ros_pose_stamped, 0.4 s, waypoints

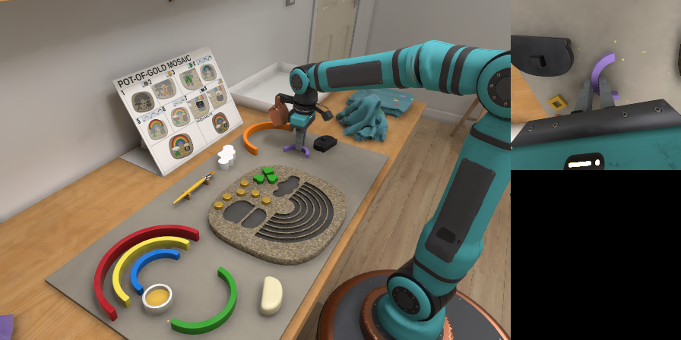R 564 -25 29, 0 1 -100, -38 93 1, 13. Camera -124 783 645, 61 -55 -57, -65 -76 2
pose: {position: {x: 0.5638, y: -0.0249, z: 0.0293}, orientation: {x: 0.193, y: -0.981, z: -0.004, w: 0.000}}
gripper: {position: 0.0135}

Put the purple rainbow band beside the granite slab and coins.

pose: {position: {x: 0.5322, y: 0.0118, z: 0.0705}, orientation: {x: 0.129, y: -0.992, z: -0.004, w: 0.000}}
gripper: {position: 0.0002}
